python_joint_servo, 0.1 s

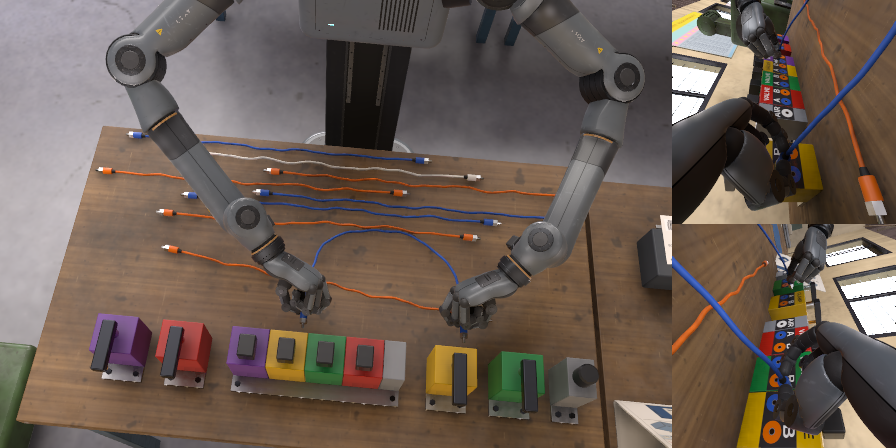R joints 49 56 -78 91 -18 -1 43, 642 -71 69, 67 9 -74, 12 97 23, 1, tips 16 33 107, 25 56 109, 6 45 63, -14 43 56. L joints 26 63 -47 83 -44 23 56, 637 229 70, 66 -6 -75, -15 96 -22, 1, tips 17 -33 107, 25 -56 109, 6 -45 63, -14 -43 55. Torso joints 709. Base. Camera 992 -3 1234, -43 -2 -90, -10 99 2
right.servo_j([0.853, 0.980, -1.358, 1.591, -0.314, -0.022, 0.747])
right.gripper.move(0.001)
right.move_thumb(0.016, 0.033, 0.107)
right.move_index(0.025, 0.056, 0.109)
right.move_middle(0.006, 0.045, 0.063)
right.move_ring(-0.014, 0.043, 0.056)
left.servo_j([0.448, 1.098, -0.816, 1.456, -0.763, 0.409, 0.978])
left.gripper.move(0.001)
left.move_thumb(0.017, -0.033, 0.107)
left.move_index(0.025, -0.056, 0.109)
left.move_middle(0.006, -0.045, 0.063)
left.move_ring(-0.014, -0.043, 0.055)
torso.move(0.709)
base.move(0.000, 0.000, 0.000)

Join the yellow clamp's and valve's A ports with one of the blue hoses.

right.servo_j([0.832, 0.925, -1.339, 1.494, -0.313, 0.048, 0.714])
right.gripper.move(0.000)
right.move_thumb(0.018, 0.040, 0.104)
right.move_index(0.024, 0.048, 0.104)
right.move_ring(-0.014, 0.044, 0.056)
left.servo_j([0.467, 1.030, -0.811, 1.356, -0.798, 0.481, 0.973])
left.gripper.move(0.000)
left.move_thumb(0.020, -0.040, 0.105)
left.move_index(0.025, -0.047, 0.104)
